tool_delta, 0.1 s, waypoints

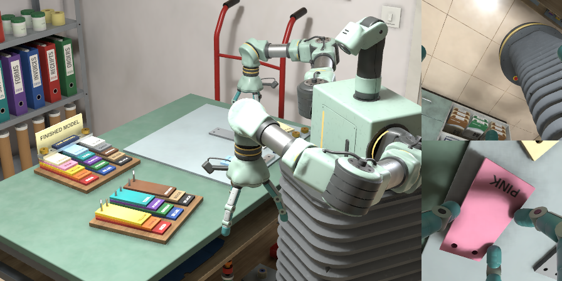R 131 956 2254, -3 100 -4, -57 -5 -82, 60, tips 0 -46 146, 28 20 146, -28 19 146. L 74 791 1276, 0 100 0, -38 0 93, 142, tips 0 82 147, 71 -41 147, -71 -41 147. Base. Camera 1840, -1 43 90, 100 1 0

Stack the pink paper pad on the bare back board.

R501505458500500500485t500507500i500497500m500497500 L500499500500500500500 B499500500
